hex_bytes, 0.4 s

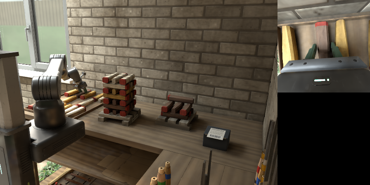R -461 594 1941, 22 88 42, 89 0 -46, 47. Base. Camera 625, 0 29 96, 100 -1 0

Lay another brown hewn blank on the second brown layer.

7F97F882C800800800922800800800
